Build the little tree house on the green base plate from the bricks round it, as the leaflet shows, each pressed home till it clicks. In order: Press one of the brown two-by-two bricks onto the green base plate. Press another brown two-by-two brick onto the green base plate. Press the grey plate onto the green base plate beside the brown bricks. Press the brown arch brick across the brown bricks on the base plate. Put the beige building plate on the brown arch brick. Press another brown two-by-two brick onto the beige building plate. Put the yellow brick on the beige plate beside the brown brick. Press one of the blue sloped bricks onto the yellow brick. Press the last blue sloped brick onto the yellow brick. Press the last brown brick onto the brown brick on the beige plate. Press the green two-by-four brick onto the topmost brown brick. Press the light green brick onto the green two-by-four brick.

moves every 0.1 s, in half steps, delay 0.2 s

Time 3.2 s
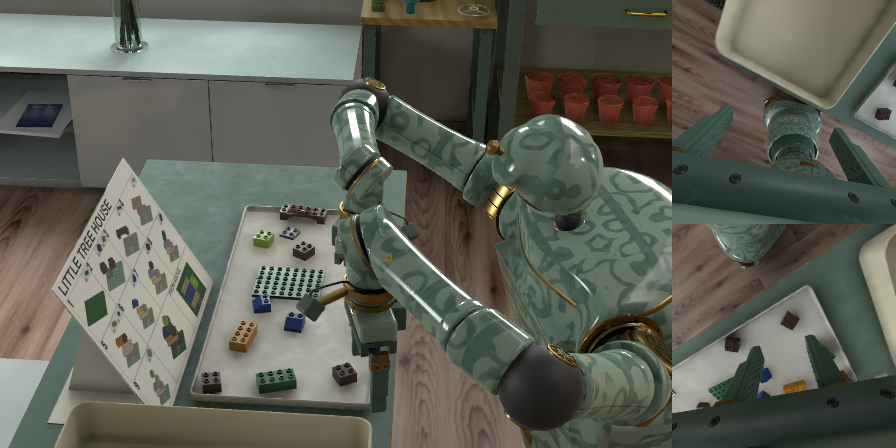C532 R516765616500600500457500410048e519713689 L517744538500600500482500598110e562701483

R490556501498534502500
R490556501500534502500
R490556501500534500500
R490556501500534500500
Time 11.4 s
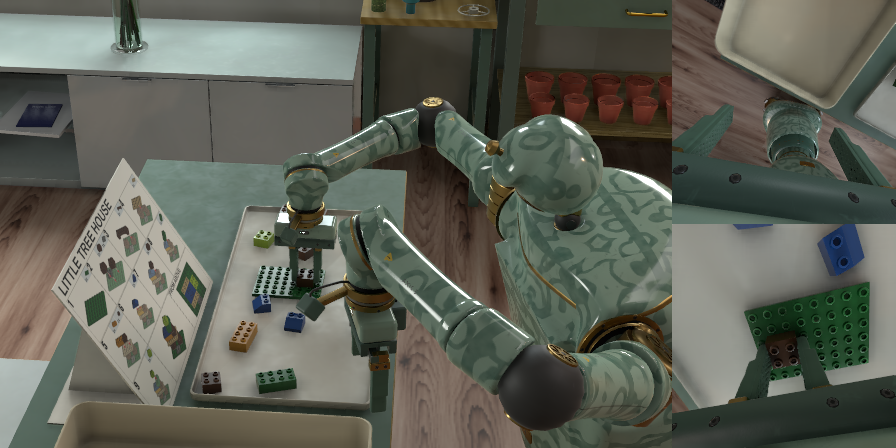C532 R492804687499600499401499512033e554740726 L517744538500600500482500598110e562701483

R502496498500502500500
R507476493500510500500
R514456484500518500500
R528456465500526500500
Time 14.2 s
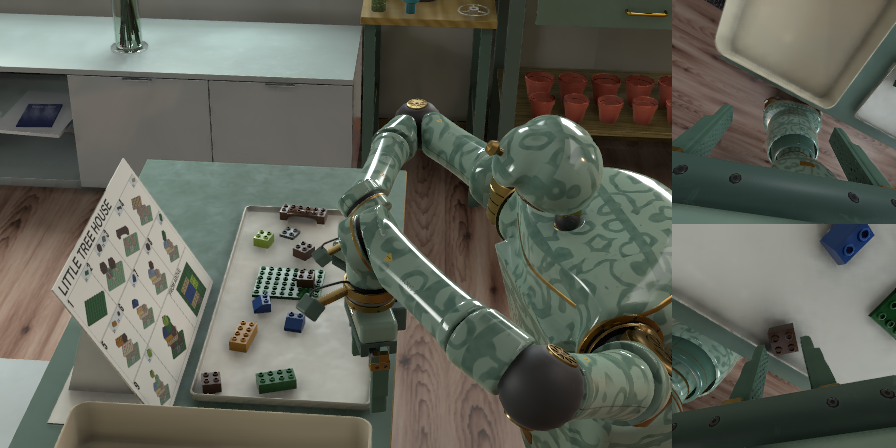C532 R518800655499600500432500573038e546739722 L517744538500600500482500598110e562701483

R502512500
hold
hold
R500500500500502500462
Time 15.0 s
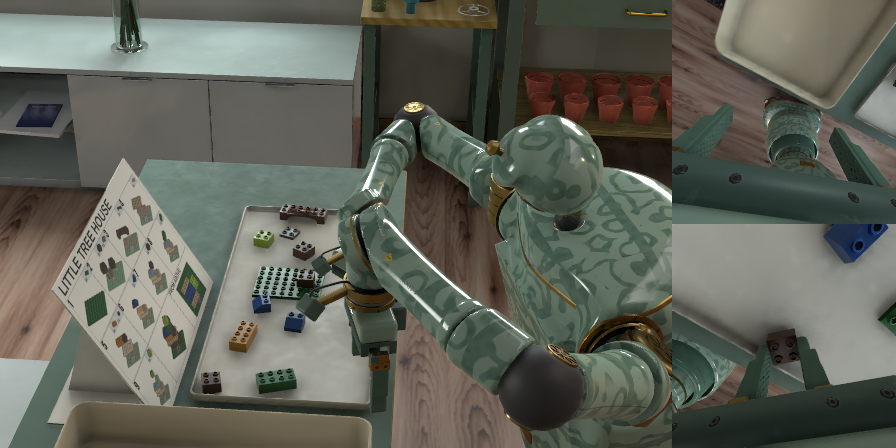C532 R518804655499600500433500574030e545740722 L517744538500600500482500598110e562701483

R493474507500492500500
R480454518500484500500
R457454537500474500500
R435462555500466500500
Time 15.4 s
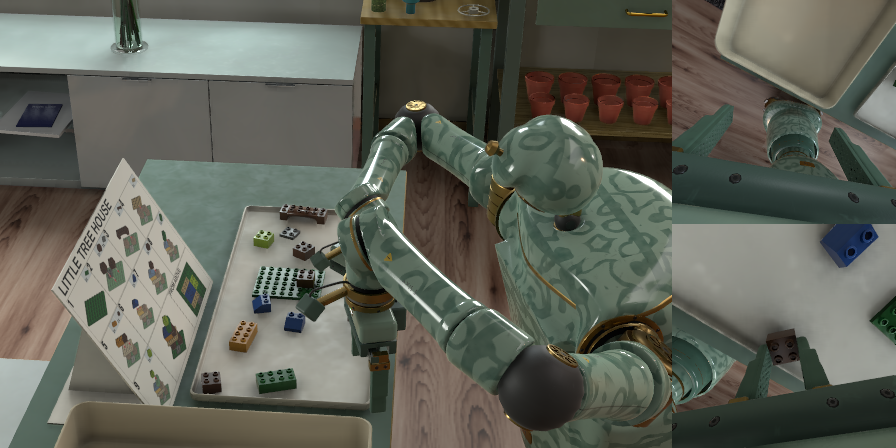C532 R516800656499600500429500571030e546740722 L517744538500600500482500598110e562701483

R424472563500464500500
R422482565500464500500
R422488565500464500500
R421494567502462502500
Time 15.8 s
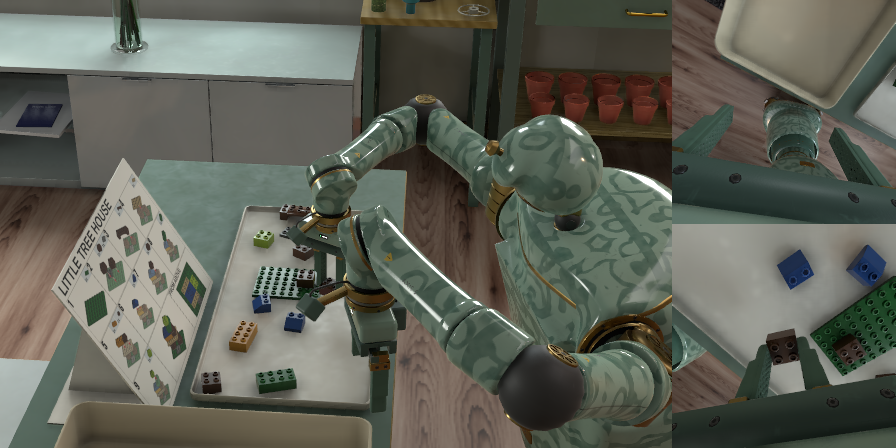C532 R502793668500600499414501551030e549737723 L517744538500600500482500598110e562701483

R419500567502462502500e481488490
R422506563502464502500
R437514551502470502500
R457520537502478502500
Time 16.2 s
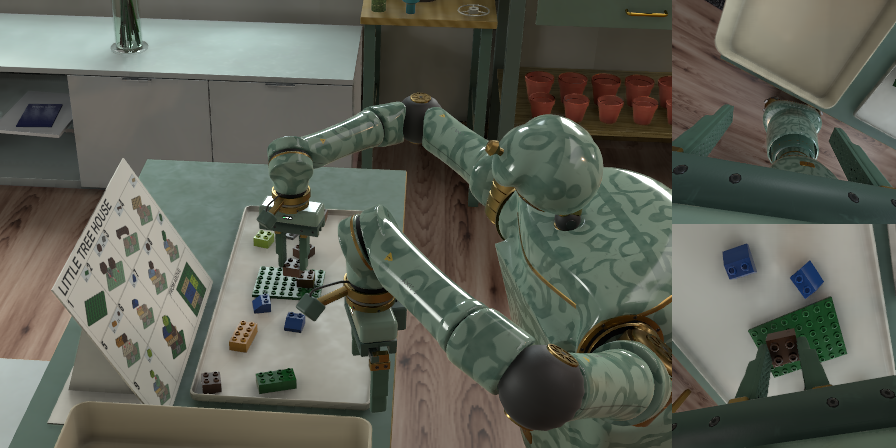C532 R484792682501600499403501525030e546736722 L517744538500600500482500598110e562701483

R477514519502488502500
hold
hold
R502500500
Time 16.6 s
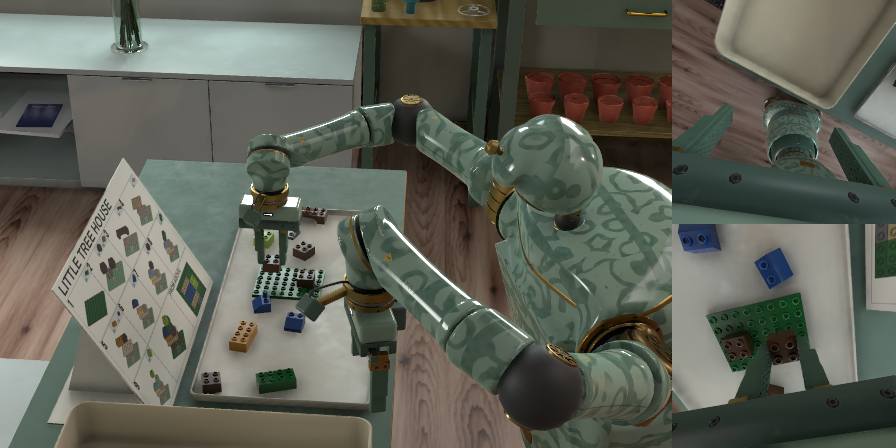C532 R476795689500600500401500511030e542736720 L517744538500600500482500598110e562701483

hold
hold
R500514500
R500530500
R500530498
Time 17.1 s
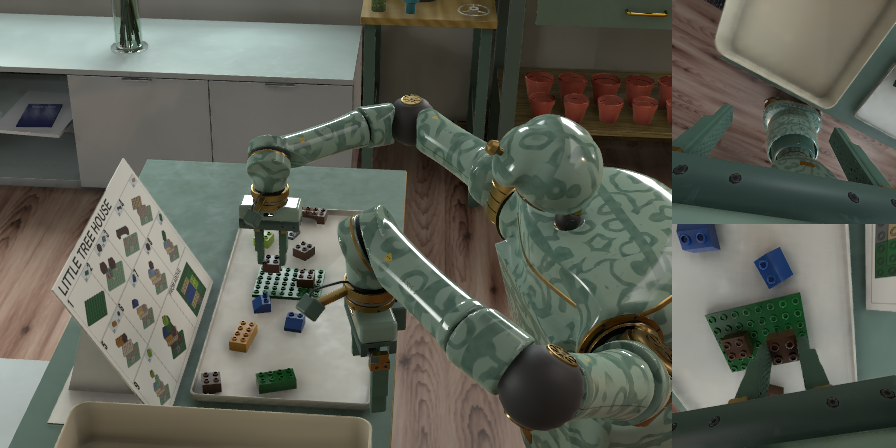C532 R476797689500600500401500512030e542736720 L517744538500600500482500598110e562701483

R500518498
R502510500
R502506500
R502502500
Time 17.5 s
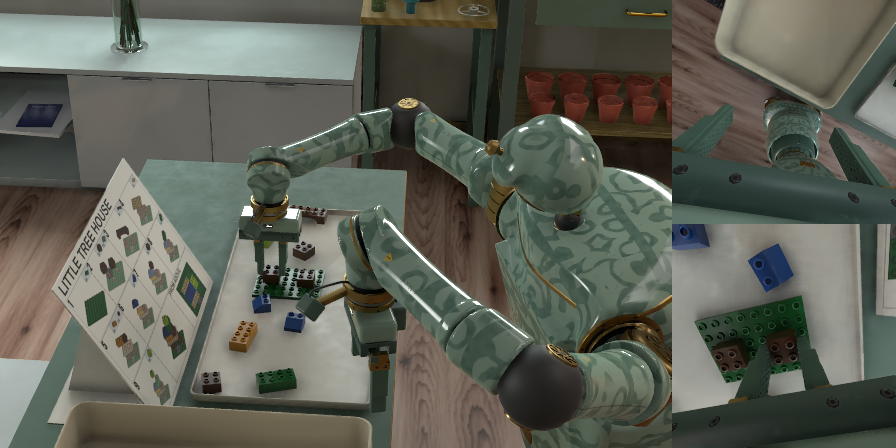C532 R476801689500600500401500512030e542737719 L517744538500600500482500598110e562701483

R504500502
R502500502
R498500502
R496502500
R498502496
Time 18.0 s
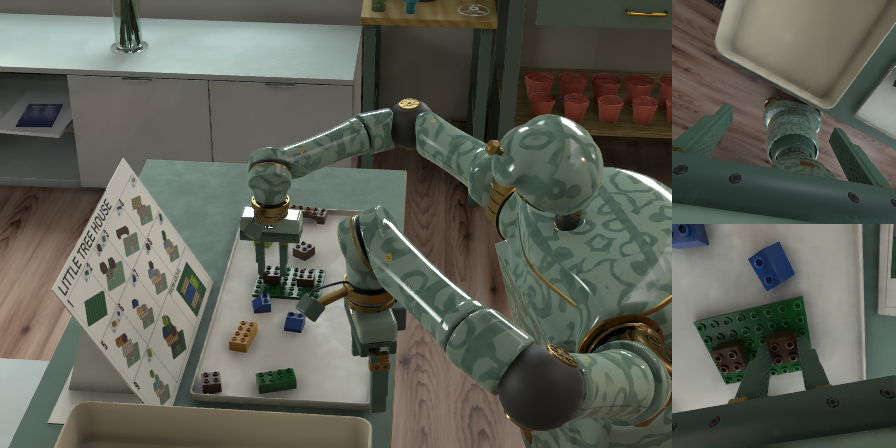C532 R477802689500600500401500511030e542738720 L517744538500600500482500598110e562701483

R502502496
R504502497
R504502498
R502506500
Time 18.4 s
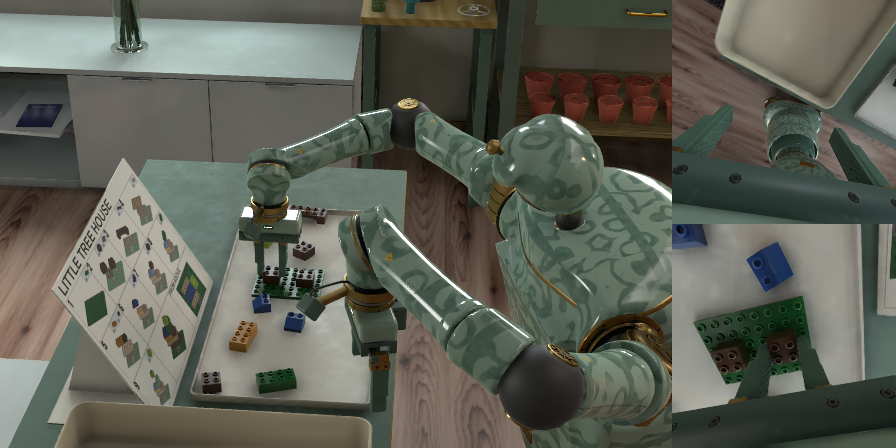C532 R476802689499600501401499512030e542738719 L517744538500600500482500598110e562701483

R500516500
R500528500
R500528500
hold
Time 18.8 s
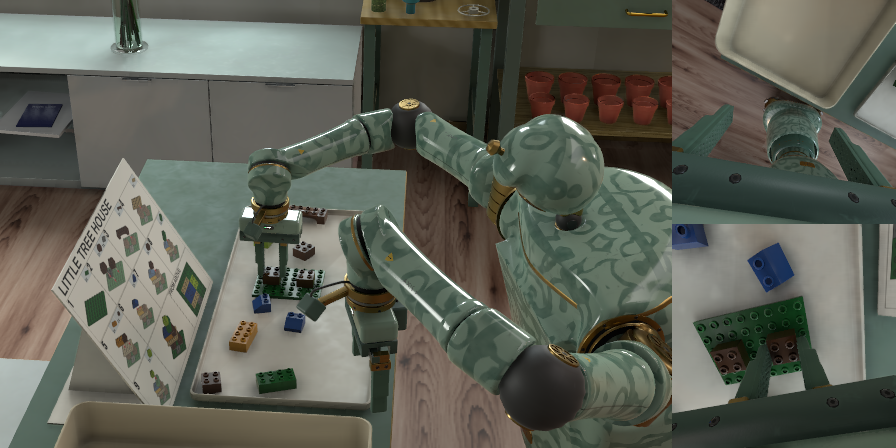C532 R476802689499600500401499512030e542738719 L517744538499600500482500598110e562701483

R502512500
R502500500
R502496500
hold
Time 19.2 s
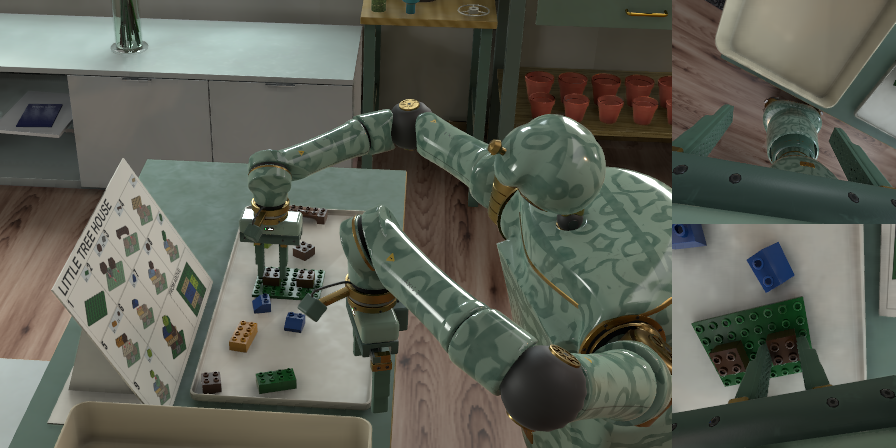C532 R476803689499600500401499512030e542738719 L517744538500600500482500598110e562701483

R500496500
hold
hold
hold
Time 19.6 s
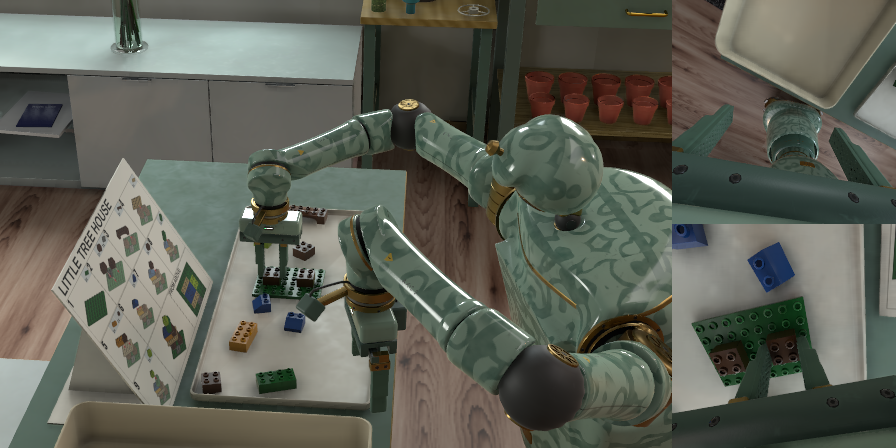C532 R476802689500600500401500511030e542738719 L517744538500600500482500598110e562701483

R502500500
R502502500500500500516
hold
hold
R500500500
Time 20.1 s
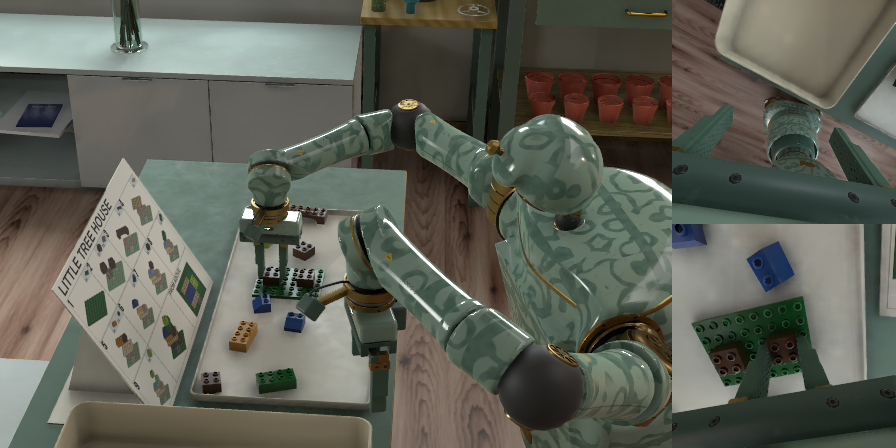C532 R476803689500600500401500512044e542738719 L517744538500600500482500598110e562701483

R502498502
R504486517500504500500
R508472535500510500500
R512472566500516500500
R515480592500522500500
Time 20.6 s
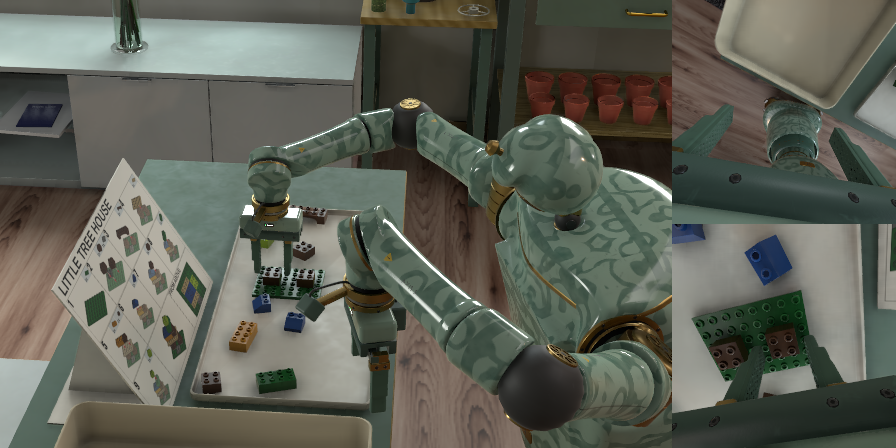C532 R477801691500600500401500514046e543738720 L517744538500600500482500598110e562701483

R518488603498524500500
R517490605500524500500
R518494603500524500500
R518500599500524500500
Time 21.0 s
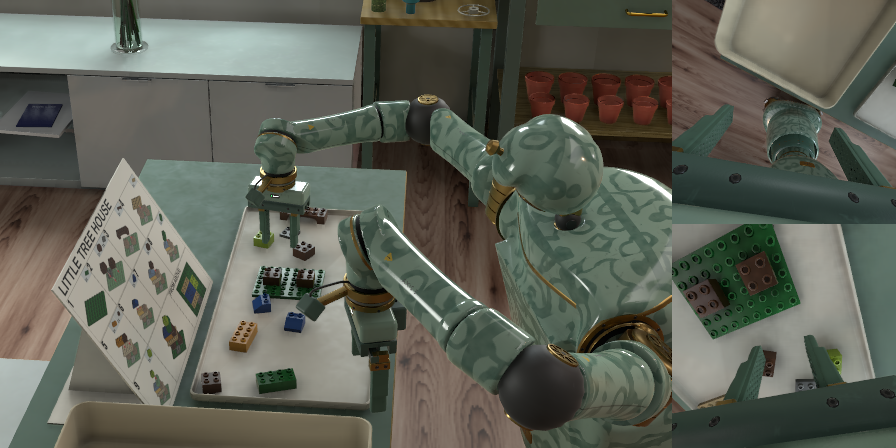C532 R480797712500600499405500530046e551738724 L517744538500600500482500598110e562701483

R514512580502520500500
R509518556502514500500
R505512527502508500500
hold
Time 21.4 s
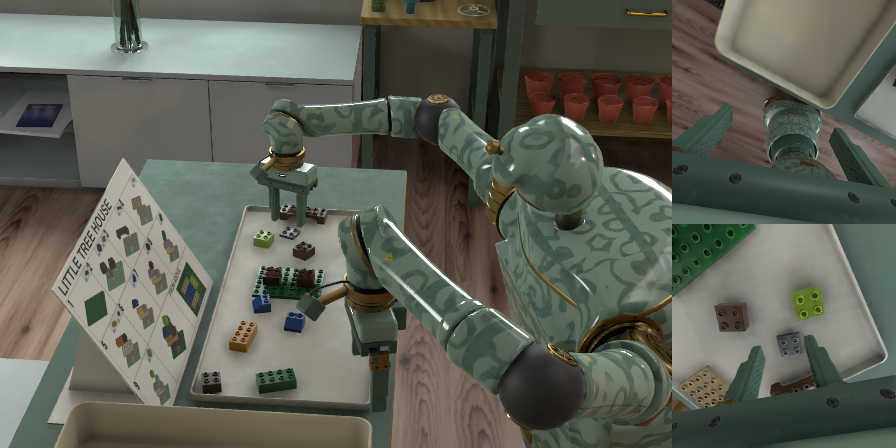C532 R483798731500600500411500545046e556739727 L517744538500600500482500598110e562701483

R502500500
hold
hold
R500498500
R500500500
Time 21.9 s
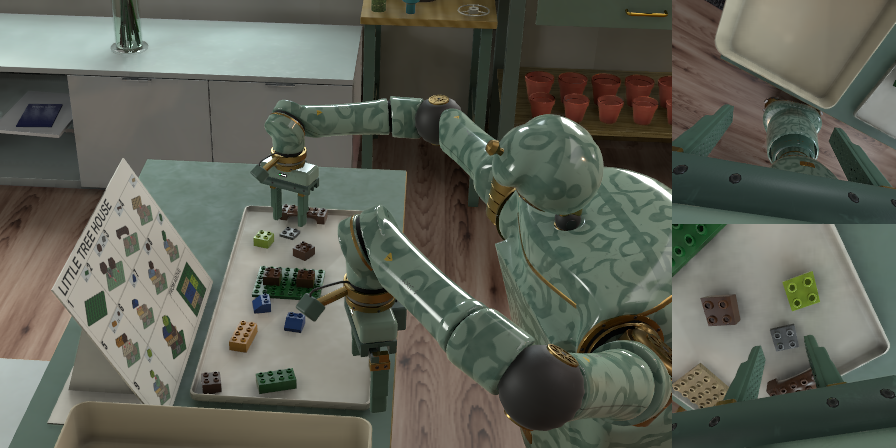C532 R484799733500600500412500547046e556739727 L517744538500600500482500598110e562701483

R500506502
R500518502
R500530502
R502530500
R502520500
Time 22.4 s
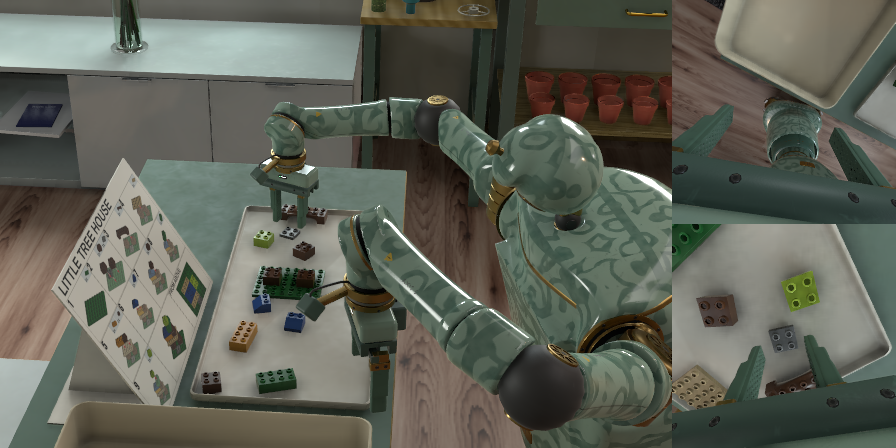C532 R483802734500600500412500547046e555740726 L517744538500600500482500598110e562701483

R502508500
R500504500
hold
hold
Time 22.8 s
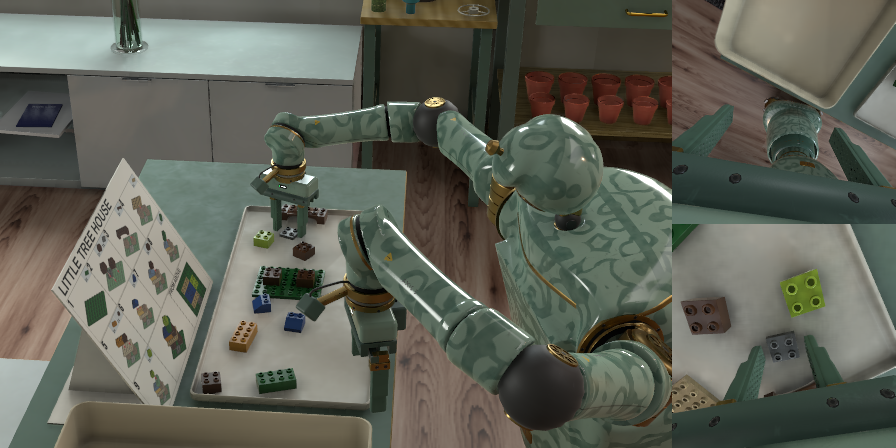C532 R484806734500600500412500547046e555740726 L517744538500600500482500598110e562701483

R502498498500500500460
R502498498500500500460
R502498500500500500460
hold
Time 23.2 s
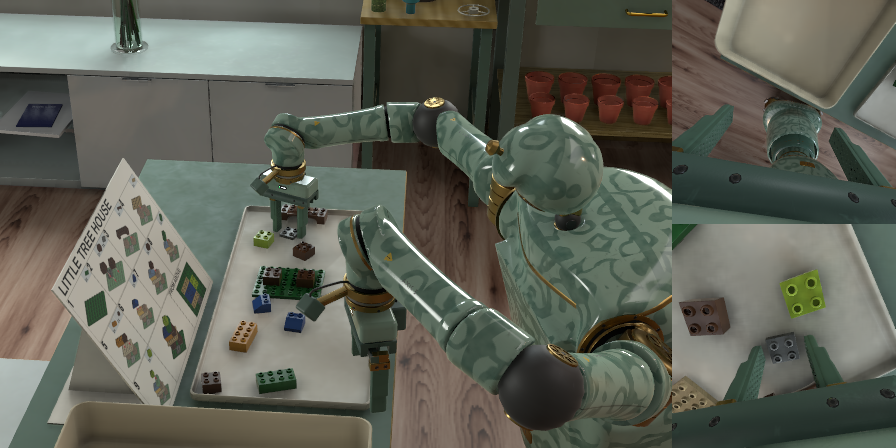C532 R484807733500600500412500547040e555740726 L517744538500600500482500598110e562701483

R500494500500498500500
R501474492500494500500
R503454478500490500500
R504450450500484500500
